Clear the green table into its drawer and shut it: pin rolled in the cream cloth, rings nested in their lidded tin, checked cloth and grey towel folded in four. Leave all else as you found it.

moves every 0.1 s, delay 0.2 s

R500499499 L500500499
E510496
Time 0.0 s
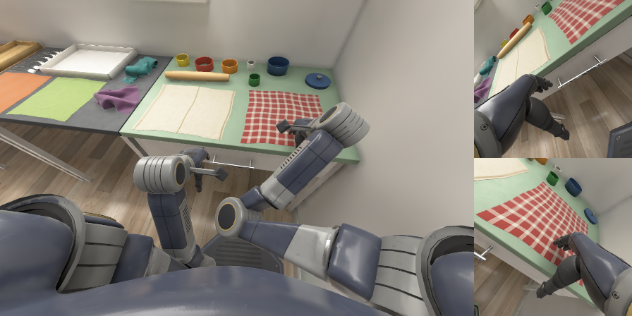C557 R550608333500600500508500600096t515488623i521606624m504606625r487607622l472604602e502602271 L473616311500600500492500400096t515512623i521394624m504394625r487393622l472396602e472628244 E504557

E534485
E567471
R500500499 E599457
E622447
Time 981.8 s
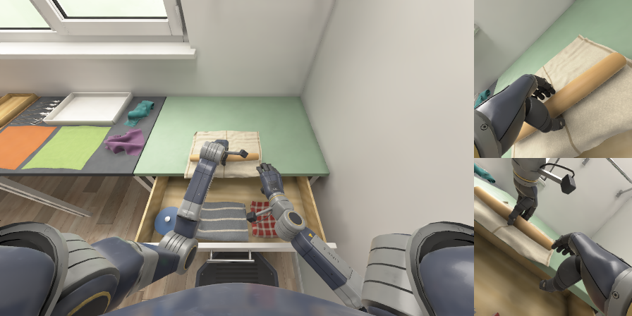C554 R526647328491582557486443581075t515502625i521592626m504592625r487592621l473594607e585620218 L487649360500600509494509401058t515490624i521417625m504416626r487416621l473414609e458630262 E500554

R498499500 L498485497502501499500t500501500
R498498499 L497486496
R498498499 L495488494503501500500
R498499500l500499500 L493491491505502500500
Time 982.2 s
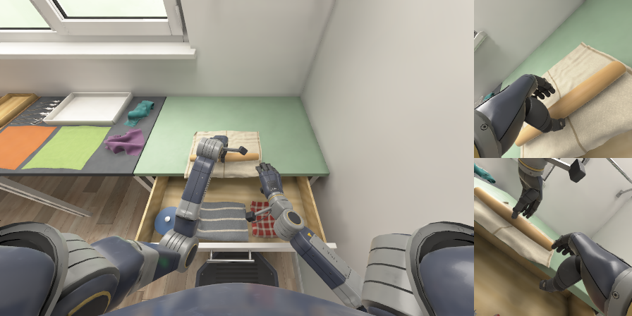C554 R525647329491582557487443581075t515502625i521592626m504592625r487592621l473594607e585621219 L486642359501599512492512401060t515491625i521415625m504416626r487414621l473412609e458630263 E500554

R497499500t501505500i500498500m500499500 L490495487507503499500
R497500500t500501500i500499500r500499500 L488497485509504498500
R496500500t500505500i500498500m500498500 L487499483509505498500
R495500500t500499500i500501500m500500499l500499501 L486500482509505499500
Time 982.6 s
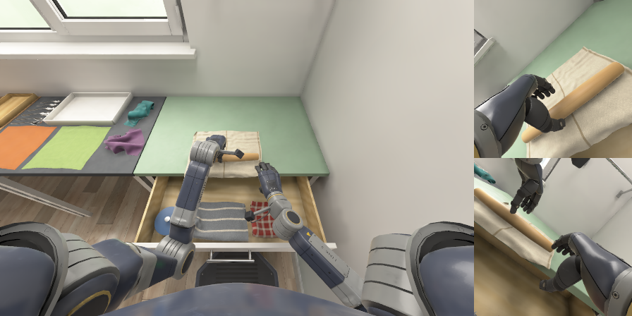C554 R524647329491582557486443581074t515502625i521592626m504592625r487592621l473593607e584621219 L483639356502598518489519402061t515491625i521415625m504415626r487414621l473412609e455631257 E500554

R494501500501499500500i500499500m500499500l500497501 L486500483509504499500
R494502501502498500500t500499500i500501500r500499500l500498501 L487500483509504498500
R493502502502498501500i500499500 L487501483509504498500
R493502502501498501500t500501500i500498500m500498500r500498500 L487502483509504498500
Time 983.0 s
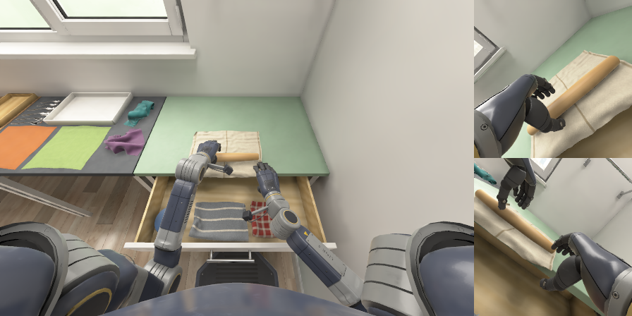C554 R522647330490581557486442580072t515504625i521590626m504591625r487591621l473591608e583622220 L477639349507594533483534407061t515491625i521415625m504415626r487414621l473412609e446633239 E500554

R492503501501498500500t500504500m500499500 L488503485508504499500
R491503501502498500500t500501500i500498500m500498500r500498500l500499500 L489505487508504499500
R492503502t500504500i500498500m500498500 L490507488507504498500
R492503502502498501500t500500499r500498500l500499500 L491508489506503498500
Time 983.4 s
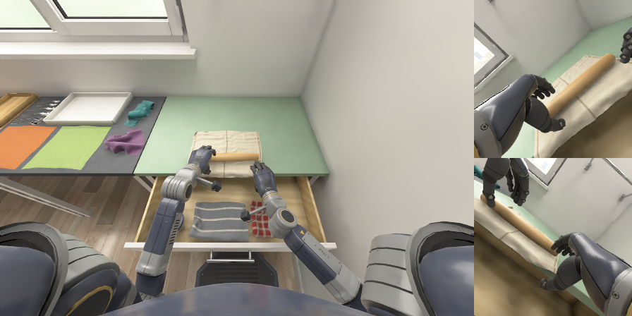C554 R518648331488580559483440578068t515506625i521589626m504589625r487590621l472591608e581623222 L472639343511589544478546414061t515491625i521415625m504415626r487414621l473412609e440630225 E500554

R492503502t500505500i500498500 L491510490505503498500
R492503502501498500500t500499500m500499500l500499501 L491512491505503498500
R492503502502498500500t500499500r500499500 L492512492505503498500
R492503501502498500500t501500500r500498500l500498501 L492512492505502499500
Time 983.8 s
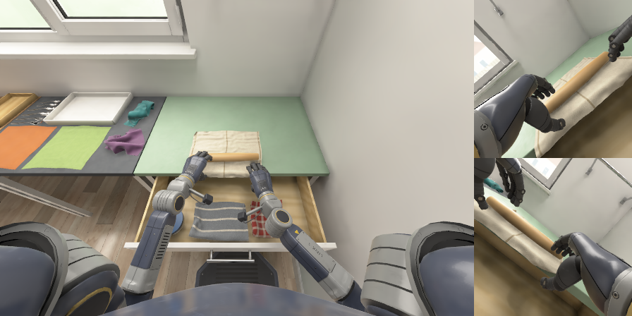C554 R515650332486579560482438577063t515509624i521587626m504587625r487588621l472590609e579625223 L468643339516584551475554419061t515491625i521415625m504415626r487414621l473412609e435626217 E500554

R492503501502498501500t500501500i500499500m500499500l500499500 L492513492505502499500
R494504501t500501500r500499500l500501500 L493513492505503498500
R496504501501499500500 L494512493505503498500
R497505501l500502499 L494511495505502499500
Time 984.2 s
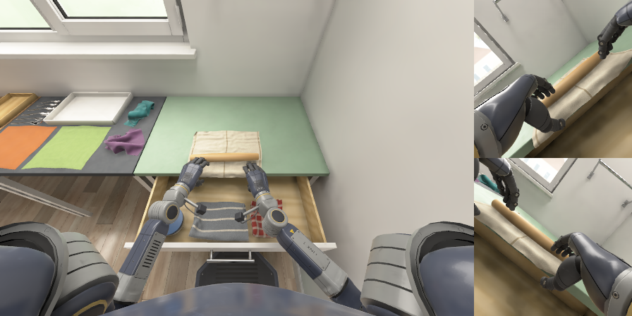C554 R511651333483577562480436574063t515508624i521586626m504586625r487586621l473587610e577626224 L465649336520580557474560425061t515491625i521415625m504415626r487414621l473412609e421621214 E500554

R498506500l499502499 L495510497
R499507500 L498509498
R500507499l499502499 L500508499
R501507499t500499500 L501508499
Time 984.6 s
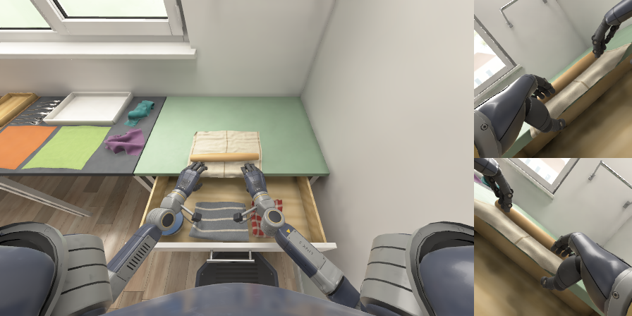C554 R510654334483577562480436574062t515509624i521585626m504586625r487586621l473586610e576626224 L463653335523576561473565429061t515491625i521415625m504415626r487414621l473412609e410616217 E500554

R501507499 L501509499
R500506499 L500508499
R499504499 L500505499
hold
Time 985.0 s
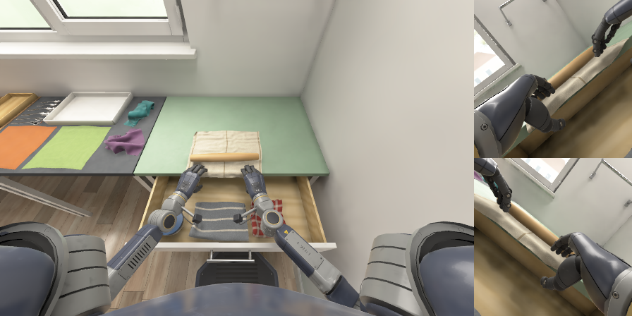C554 R510657334483577562480436574063t515508624i521585626m504586625r487586621l473585610e576626224 L462657335523576561473565429061t515491625i521415625m504415626r487414621l473412609e409616218 E500554

hold
R501499499 L501499499
hold
hold
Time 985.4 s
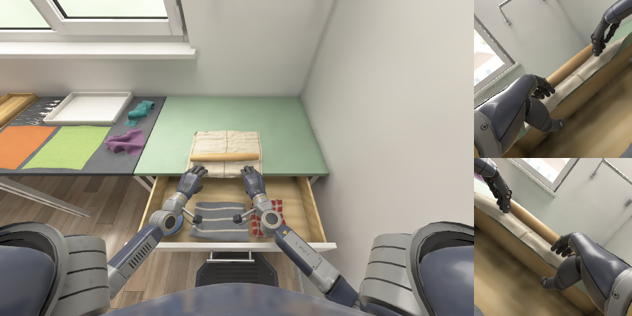C554 R510658334483577562480436574063t515508624i521585626m504586625r487586621l473585610e576626224 L462658335523576560473565429061t515491625i521415625m504415626r487414621l473412609e408616219 E500554

L501499499
hold
L501500500
L501500500
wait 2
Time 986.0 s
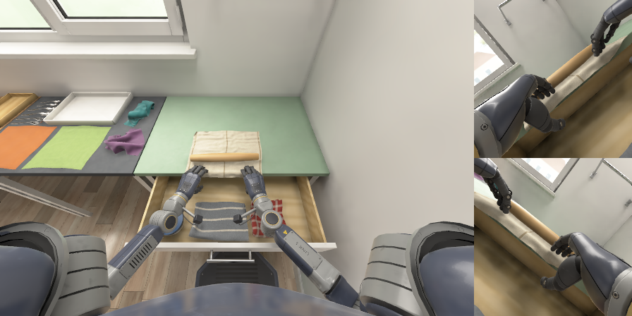C554 R510658334483577562480436574063t515508624i521585626m504586625r487586621l473585610e576626224 L463658335523576560473565429061t515491625i521415625m504415626r487414621l473412609e409616219 E500554

R500501500502500501500t500503500i500499500m500499500r500499500l500501499 L501500499502500499500t500499500i500501500m500501500r500501500
R500503500504500501500t500508500i500496500m500498500r500497500l500500499 L501501499504500498500t500497500i500502500m500502500r500503500l500503500
R500503500505500501500t500502500i500499500m500499500l499500499 L501502499504500498500t500495500i500503500
R500503501505500502500t500507500i500496500m500497500r500496500l499500498 L501503499504500499500t500497500i500503500m500503500r500503500
R501502501505500502500t500501500m500497500l499505498 L501501500504500499500t500497500r500503500l500502500
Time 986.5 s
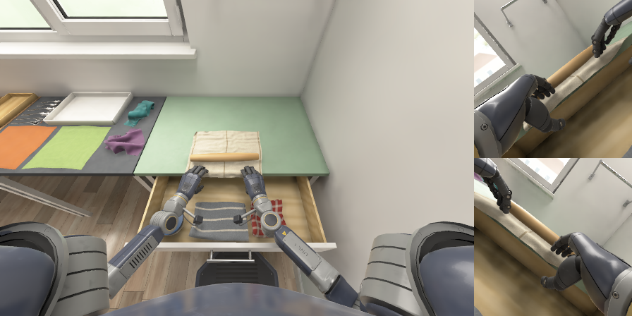C554 R510659334483575564480434572059t515511624i521584626m504585625r487585621l474583611e576626224 L463658335524574563474567431059t515490625i521416625m504416626r487415621l473413610e407616220 E500554

R500500501505500501500t500503500i500498500m500499500r500496500l499498498 L501500501505500498500t500492499i500505500m500504499r500507500l500506500
R500500501505500501500t500508499i500495499m500497499r500495500l500496499 L501499501505500498500t500499500i500501500m500501500
R499499501505500502500t500503500i500495500m500495500l500496500 L501500501505500498500t500494500i500504500m500503500r500506500l500506500
R500499501505500502500r500497500l500497500 L501500501505500498500t500499500i500503500m500503500r500501500l500501500
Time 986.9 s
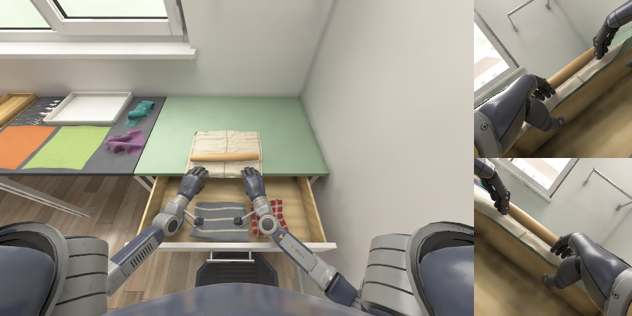C554 R510659335481569570482427566051t515515624i521581626m504583625r487580621l472582609e577626227 L463659335526569568476573436048t515483624i521421625m504420625r487422621l473419610e404615224 E500554

R500499501505500501500t500501500i500495500m500495500r500496500l500496500 L501499501505500498500t500497500i500502500m500501500r500502500l500502500
R500500501505500501500m500495500r500497500 L501499501505500499500t500491498i500505499m500503499r500503500l500503500
R500499501505500502500t500504500i500498500m500499500r500496500l500496500 L501500501505500499500t500496500i501505500m500505500
Rt500501500i500497500m500497500 L501499501l500503500
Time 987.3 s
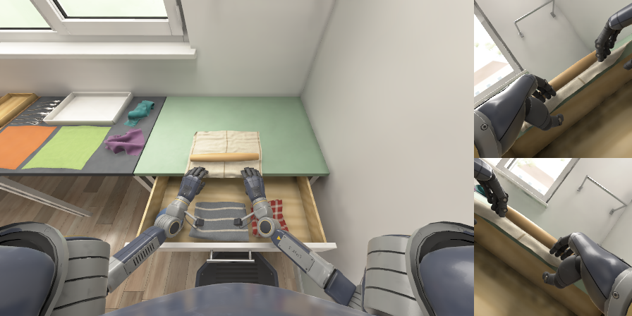C554 R510659336480564574483423561043t515519624i521576625m504577625r487576621l472578609e578627228 L464659336528564572478577440043t515481624i520423625m504423625r487425621l473423610e403615226 E500554

R499498500502500500500t500502500i500498500m500499500r500495500l500495500 L501498501502500499500t500499501i500504500m500504500r500503500l500504500
R500497501t500508498i500495499m500496499r500496500 L501497500t500501500i500501500m500502500r500504500
R500498501501500500500t500504500i500495500m500495500r500496500l500496500 L501498500t500496500i500502500r500505500l500504500
R500498501501500501500 L501498501501500500500t500498500i500502500m500503500r500503500
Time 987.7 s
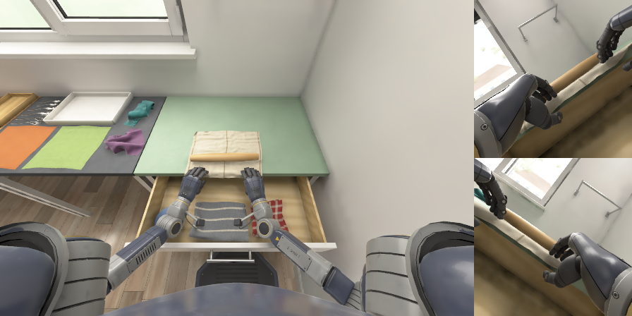C554 R509659336479560577484420557037t515522624i521572625m504574625r487571621l472573609e578627229 L464658337528559575479580444034t515477624i521429625m504427625r487428621l472427610e404616227 E500554

R500498500t500500501i500497500m500496500r500496500l500496500 L501497501t500496500i500504500m500505500r500504500l500504500
R500498500501500500500t500502500i500496500m500495500r500497500 L500498500501500499500t500496500i500504500
R500498501t500503500i500495500m500495500r500496500l500496500 L500498501i500504500m500505500r500504500l500504500
R500497501498500499500t500504500m500496500 L501497501498499501500t500496500i500504500m500505500
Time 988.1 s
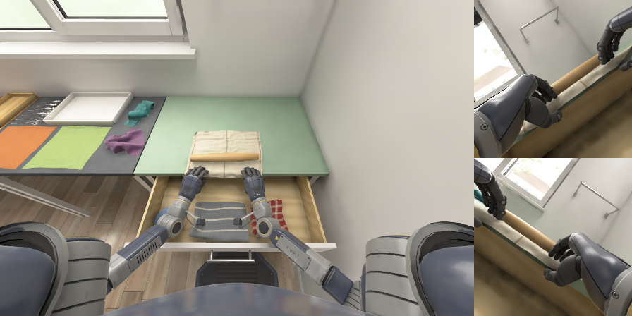C554 R509658337478558578485419556027t515526624i521568625m504569625r487567621l472569609e578627230 L465657338529558576479581446028t515474624i521432625m504431625r487433621l472431610e404616228 E500554

R500496501495500499500i500495500m500495500r500496500l500497500 L501496501495500503500t500498500i500501500m500501500r500503500l500504500
R500497501493500498500t500503500 L501495500493500503500t500492498i500504499m500501499r500503500l500504500
R499497501492500498500t500503500i500495500m500495500r500496500l500496500 L501496500493500503500t501485496i500508498m500503499r500503500
R500497500492500498500t500504500 L501496501493500502500t501483494i499509497m500505498
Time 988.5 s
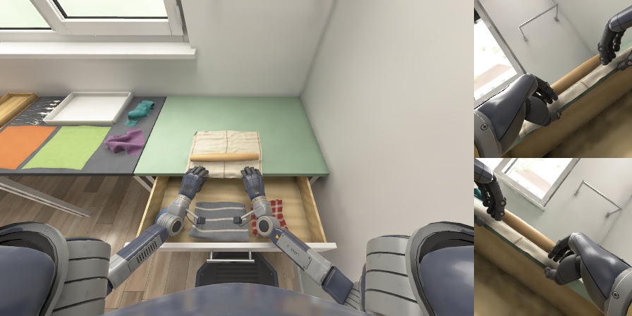C554 R509657338479561576484421559019t515530624i521563625m504563625r487563621l472565609e577627229 L465657338528561574478579443018t516470624i521436625m504436625r487437621l472435610e404616227 E500554

R500497500492500498500i500496500m500496500r500497500l500497500 L501496501493500502500t501488496m500504499r500502500l500501500
R500497501492500497500t499504500 L501496501492500503500i500504499m500503500r500502500l500502500
R500497501492500497500t500502499i500496499m500498499r500495500l500495500 L501496501492500504500i500505499m500502500
R501497502492500498500t501509497i500493497m500496498r500494500l500494500 L501497500492500503500t501494498r500502500l500502500
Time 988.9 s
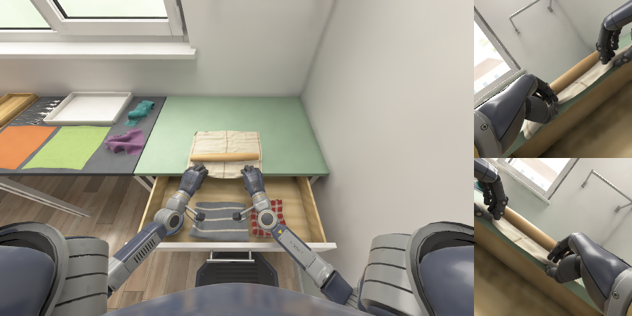C554 R509655338481571568482430569011t516534624i521559626m504560626r487558621l472560609e573628226 L465655339525571566475570433000t516456620i520442623m504440623r487441621l472439610e409618222 E500554

R500496501491500498500t502515495i499490497m500494498l501494500 L502497500491500503500i500506499m500502500r500502500l500502500
R500496501491500497500t501515495i499490497e495502506 L502496501491500503500t501493498
R499497500492499497500m500496499 L501496501492500503500i500507498m500502499r500502500e532511497
R499499499495499498500t501511496m500496498r500499500l500499500 L500498500495500502500t501492497i499508497m500503499r500502500l500502500e520507499
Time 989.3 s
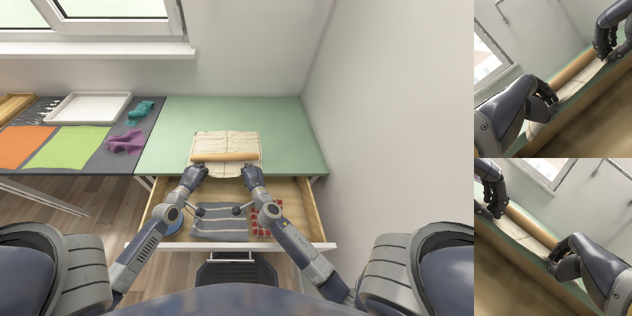C554 R509654339484579559480439576000t516541622i521554624m504556624r487553622l472555609e571628227 L465655339522579557473561426000t516456621i521442624m504442624r487443622l472441610e418622219 E500554

Rt501512495i500491496m500496498r500498500l500499500
L500499499
Ri500491497l500499500 Lt501492497r500501500
hold
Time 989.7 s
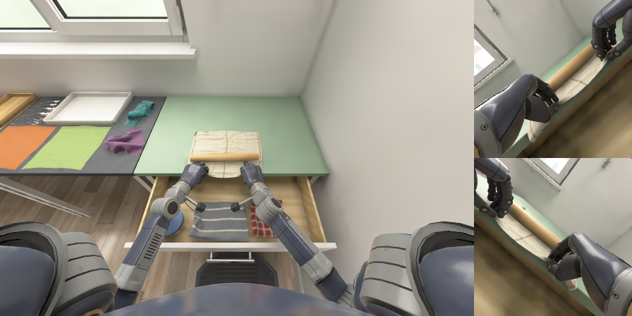C554 R509654339485584553477445581000t516542622i521554625m504555625r487551622l473553609e570629228 L465654339519584551471554421000t516456621i521442625m504443624r487445622l472443610e427625218 E500554

hold
Rm501495499
hold
hold
Rt501512496i499490496m500495498r500499500l500499500
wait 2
Rt501513495i498490496r500499500
hold
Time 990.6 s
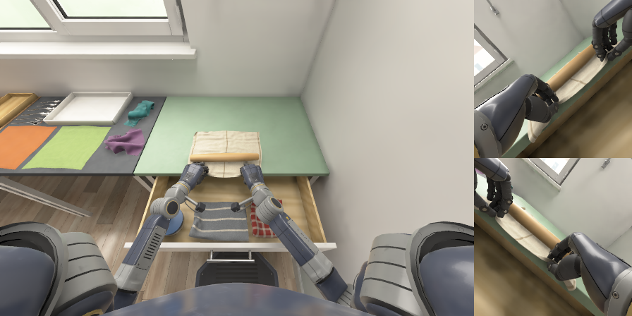C554 R509654339486584553477445580000t515542622i521554625m504555625r487549622l472551609e570629228 L465654339519584551471555421000t516456621i521442625m504444624r487446622l472444610e427625218 E500554

hold
Ri499489496
hold
R500499500 L500499499
R500497500l500499500 L500496499
R500494500499501501500 L501494500
R500493500 L501494500
R500493500 L500494500500501500500
R500492500m500495498 L500493501
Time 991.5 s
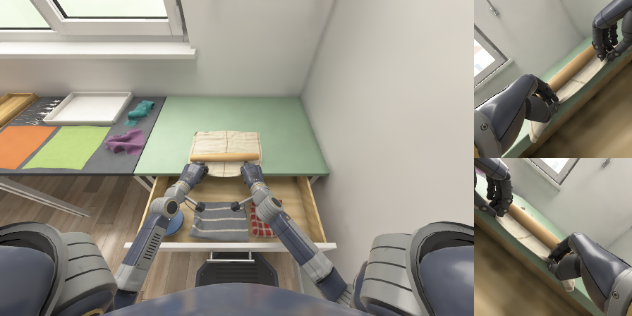C554 R509653339485584552478446581000t515542622i521554626m504554625r487549622l472550609e570629229 L465652339519584551471555421000t516456621i521442625m504444624r487446622l472444610e428625218 E500554

R500492501 L501492501499500500500
R501492502499500500500 L500492501
R501492502 L500492502499500500500
R500492501499500500500m501496498r500499500 L500492502499500500500
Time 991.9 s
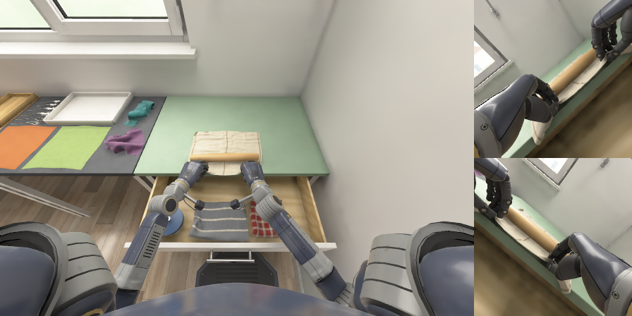C554 R509650340485584552478446581000t515542623i521554626m503553625r487549622l472550609e569630230 L465650340519584550470554421000t516456621i521442625m504444624r487446622l472444610e429626219 E500554

R500492501499500500500 L500492502499500500500
R500492502499500500500 L500493501499500500500
R500493501499500500500 L500494501
R500496500
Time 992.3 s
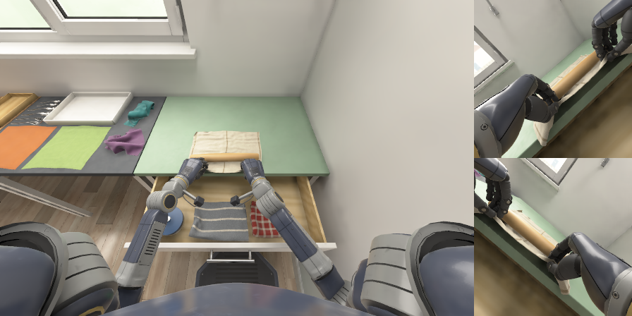C554 R509647341485585550478448583000t515542623i521554626m504553625r487548622l472550609e567630231 L465647341519585549470552420000t516456621i521442625m504444624r487446622l472444610e431627221 E500554

hold
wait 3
L500499499
R500499500 L500498500499500500500
R501496502499500500500 L501495502
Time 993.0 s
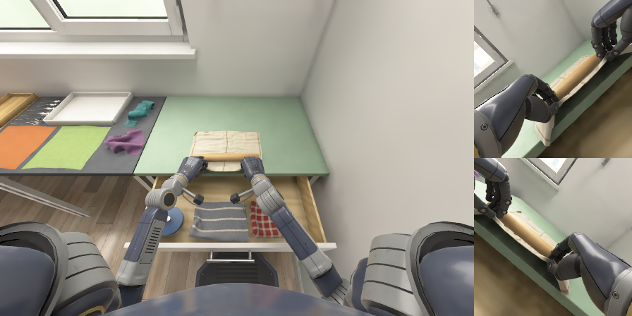C554 R509645341485586549478448583000t515542623i521554626m504553625r487548622l472550609e567630231 L465646341519585548470552420000t516456621i521442625m504444624r487446622l472444610e432627221 E500554

R501492505498500500500 L501493504498500500500
R500491506497500500500 L500492505497500501500
R500491505 L500491506497500500500
R500491505498500500500 L500491505498500500500
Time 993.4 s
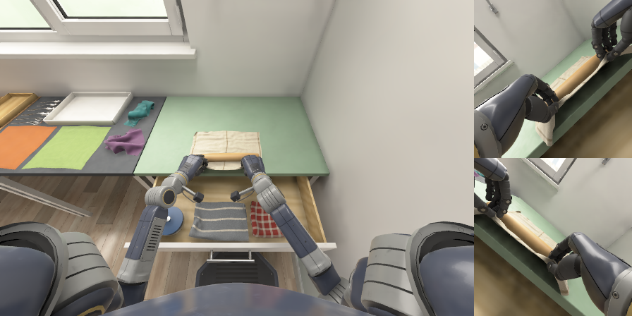C554 R509644342485586548478450584000t515542623i521554626m504553625r487548622l472550609e565631233 L465644343519586547470551419000t516456621i521442625m504444624r487446622l472444610e434628223 E500554

R500491505498500500500 L500491505498499500500
R500492506498499500500 L500492506497499500500
R501493507497499500500 L500492507497500500500
R501494508497500500500 L501493507498500500500
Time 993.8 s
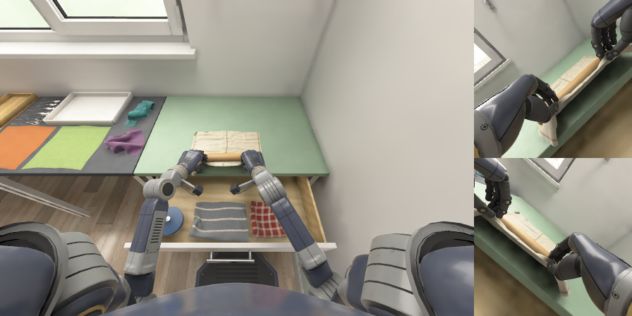C554 R509640345485588545478453586000t515542623i521554626m504553625r487548622l472550609e559632236 L465640346519588543471547417000t516456621i521442625m504444624r487446622l472444610e440631230 E500554

R500495508498500500500 L501494507498500500500
R500495507498500500500 L500495508497500501500
R500495508497500500500 L500496509497500501500
R501495509497500500500 L500496509497500500500
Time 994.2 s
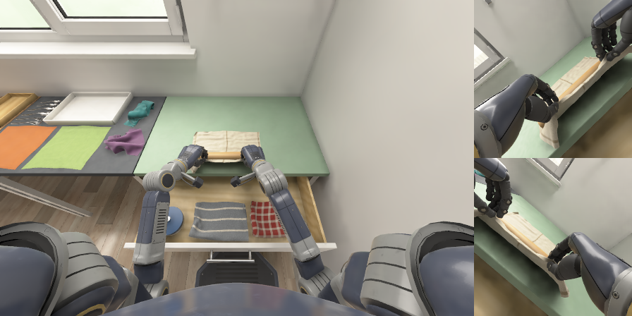C554 R509638348485590541477456587000t515542623i521554626m504553625r487548622l472550609e555633239 L465638348519590540471544415000t516456621i521442625m504444624r487446622l472444610e444632235 E500554

R500496509498500500500 L500496509
R500496508498500500500 L500496509498500500500
R500496508497500500500 L500496508497500500500
R500496508497500500500 L500496508497500500500
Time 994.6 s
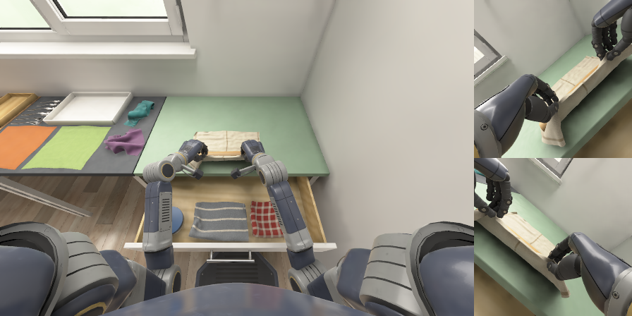C554 R509636353485592537477460589000t515542623i521554626m504553625r487548622l472550609e547633245 L465636353519591536470540413000t516456621i521442625m504444624r487446622l472444610e452633244 E500554

R501497509498500500500 L501497508497500500500
R501499508498500500500 L500499508497500500500
R500500508497500500500 L500499508498500500500
R500500508497501500500 L500501508498500500500
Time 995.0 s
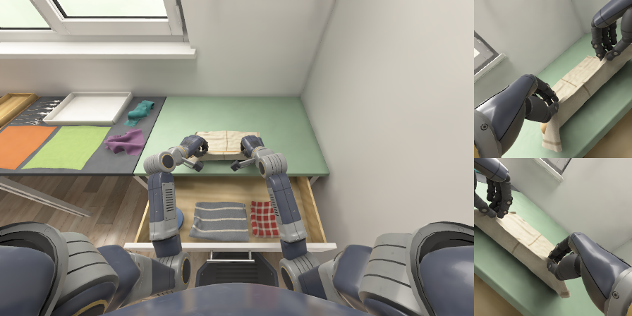C554 R509635357485593533477464590000t515542623i521554626m504553625r487548622l472550609e542632250 L465635357519593531470536411000t516456621i521442625m504444624r487446622l472444610e457632252 E500554

R500501508497501500500 L500501508497500500500
R501502508498500500500 L500501508497500500500
R501501508498500500500 L501501508498500501500
R500502507497500500500 L501502507497500501500
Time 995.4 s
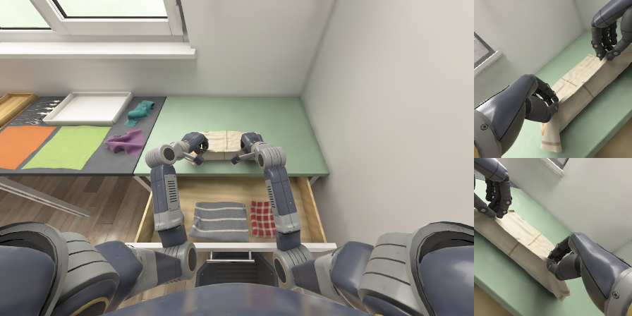C554 R509636360485594529478468592000t515542623i521554626m504553625r487548622l472550609e539631253 L465636360519594528470532410000t516456621i521442625m504444624r487446622l472444610e459631256 E500554

R500503506497500500500 L500502507497500500500
R500503506498500500500 L500504506498500500500
R500504505498500500500 L501505505498500500500
R500504505498500500500 L500504505498500500500
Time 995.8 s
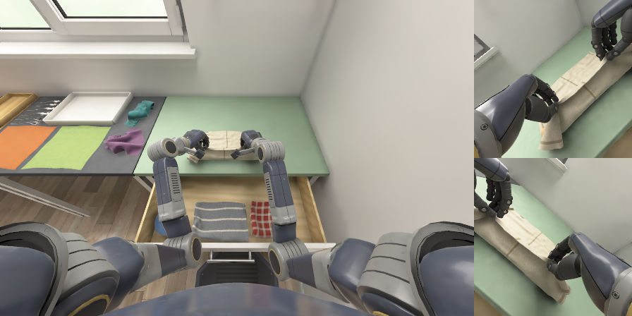C554 R509637364485596525478472593000t515542623i521554626m504553625r487548622l472550609e535629258 L465637364519595523470528409000t516456621i521442625m504444624r487446622l472444610e462629262 E500554

R500505505498500500500e492497506 L500504505498500500500
R501505504498500500500 L500505504498500500500
R500504504498500500500 L500505504498500500500
R501504504 L500504505
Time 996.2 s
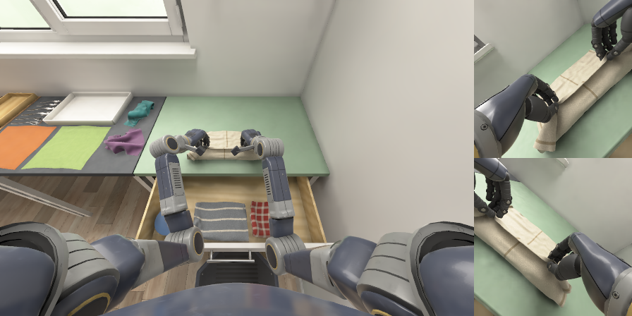C554 R509639366485596522478475594000t515542622i521554626m504553625r487548622l472550609e534628260 L465639366519596520470525408000t516456621i521442625m504444624r487446622l472444610e463628265 E500554

R500504505499500500500 L501503505499500500500
R500503505499500500500 L501503504498500500500
R500503505498500500500 L500503504
R500503504 L499503505499499500500
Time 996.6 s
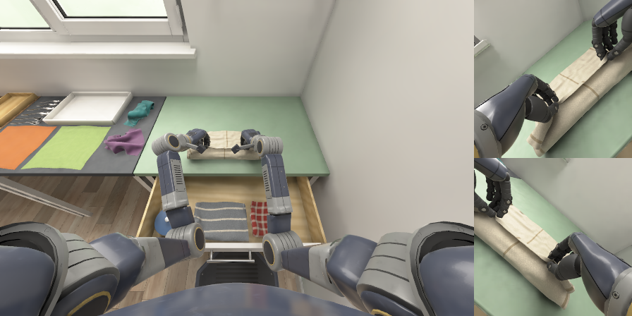C554 R509641368485597520478477595000t515542622i521554626m504553625r487548622l472550609e532627262 L465641368519597518470523407000t516456621i521442625m504444624r487446622l472444610e464627267 E500554

R500502504499500500500 L500503505499499500500
R500501502
hold
hold
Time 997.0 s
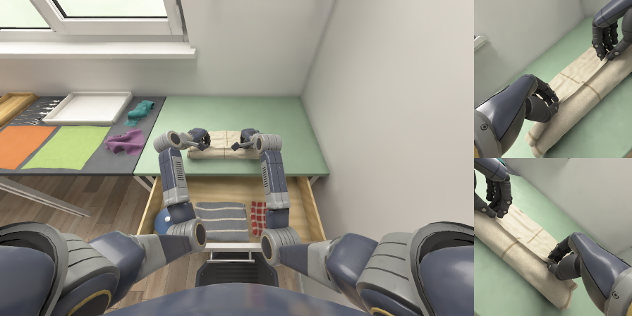C554 R509643370485597518478479595000t515542622i521554626m504553625r487548622l472550609e531626265 L465643371519597516471521407000t516456621i521442625m504444624r487446622l472444610e464626270 E500554

hold
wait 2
R501500501 L500500501
R501500503 L500500503
R500500504499500500500 L500500504499500500500
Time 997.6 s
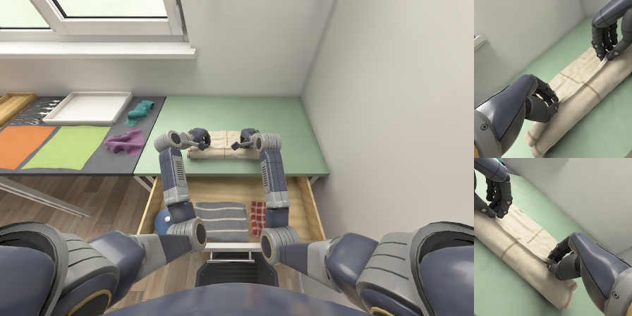C554 R509643370485597517478480595000t515542622i521554626m504553625r487548622l472550609e531626265 L465643371519597516471521407000t516456621i521442625m504444624r487446622l472444610e464626270 E500554

R500500504 L500501504
R500501504 L500501504
R500501503 L500500504
R500500503500500500500 L500500503
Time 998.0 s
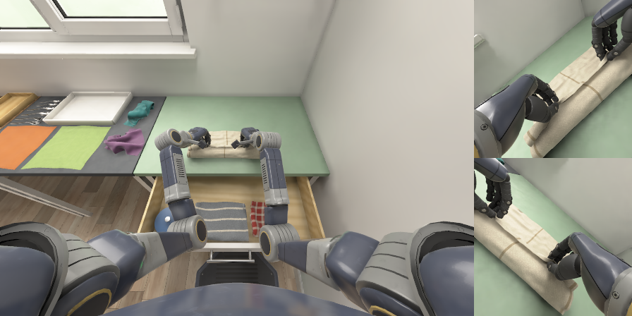C554 R509644373485598516478481596000t515542622i521554626m504553625r487548622l472550609e530625267 L466644373519597515471520406000t516456621i521442625m504444624r487446622l472444610e465625272 E500554

R501500503 L500501503500501500500
R501500504 L500500504
R500500504499500500500 L500500504
hold
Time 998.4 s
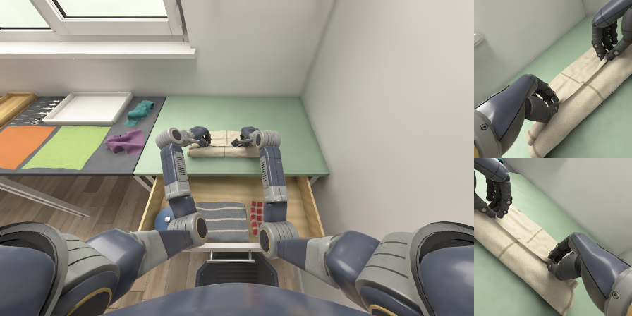C554 R509644374485598516478481596000t515542622i521554626m504553625r487548622l472550609e529624269 L465644375519597514470520407000t516456621i521442625m504444624r487446622l472444610e465624274 E500554

R500500499500500500500
hold
hold
hold
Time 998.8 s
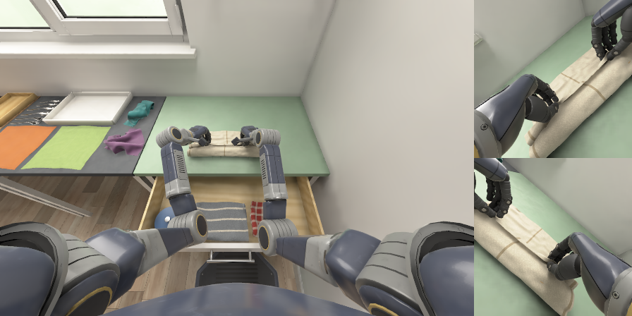C554 R509645375485598515478482596000t515542622i521554626m504553625r487548622l472550609e529624269 L465644376519597514470520407000t516456621i521442625m504444624r487446622l472444610e465624274 E500554

hold
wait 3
R500499500t502512495i500490496m500497498r500501500l500501500 L500499500
R500499501t501504499i500496498m500501499r500506500l499505500 L500499501
R500499502t500494501i500504499m500506500r500512501l500509500 L501499502t501496499i500506498m500501500r500498500l500499500
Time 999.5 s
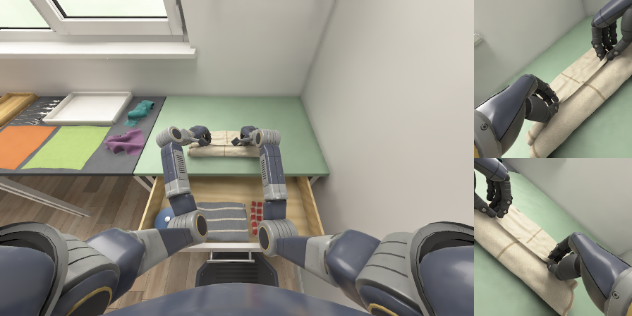C554 R509644375485598515478482596000t515542622i521554626m504553625r487548622l472550609e529624270 L465644376519597514470520407000t516456621i521442625m504444624r487446622l472444610e465624275 E500554

R500498502t500492502i499505500m500506501r500508500l500510500 L501499502t500506502i500499500m500496501r500494500l500494500
R500498502t500487502i500509500m500509501r500509500l501510500 L501499502t499513503i500496501m500494501r500491500l500492500
R499499502t500492501i500506500m500505500 L501498502t499514503i500495501m500494501
R499499502t500492500i500507500m500506500r500508500l500507500 L502498502t499512502i500493501m500494501r500493500l500493500
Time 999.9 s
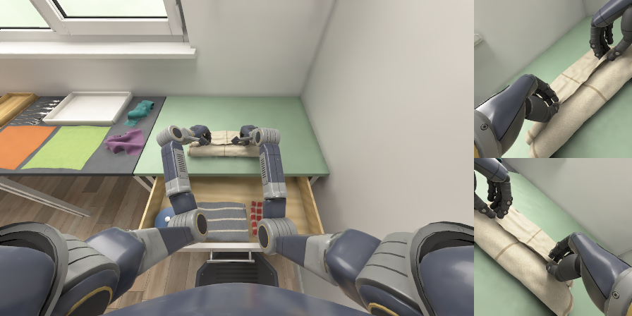C554 R509644376485598515478481596007t515537624i521558625m504559625r487557622l472560609e529624270 L465644377519597514470520407001t516458622i521442625m504442624r487442621l472440610e465624275 E500554

R500499502i500503500m500503500r500505500 L502498502t500505500i500496500m500497500r500497500l500496500
R500499502t500492500i500505500m500505500r500506500l500506500 L501499502t500506500i500495500m500495500r500495500l501494500
R500499502t500493500r500504500 L501499502t500502500i500498500m500498500r500498500l501498500
R499499502t500491500i500505500m500505500r500505500l500505500 L501499502t500506500i500495500m500494500r500494500l500495500
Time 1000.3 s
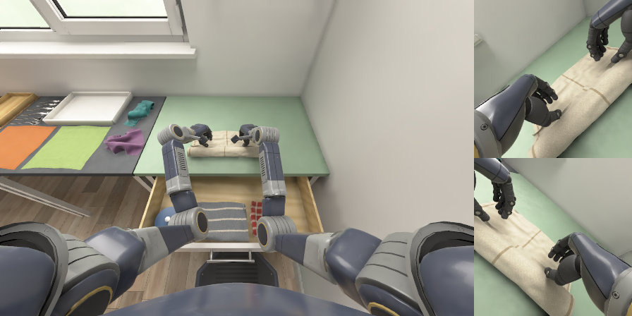C554 R509644378485598515478482596023t515527624i521566625m504566625r487566622l472568609e528623272 L466644378519597514470520407022t515472624i521434625m504435625r487434621l472432610e466623277 E500554

R499498502t500491500i500504500m500504500r500504500l500504500 L501498502t500503500i500497500m500497500r500497500
R500494501i500503500r500503500 L501493501t500504500i500496500m500496500r500496500l500496500
R501489500t500495500i500503500m500503500r500503500l500503500 L501488500t500503500i500497500m500497500r500497500l500497500
R500486500t500501500 L501486500
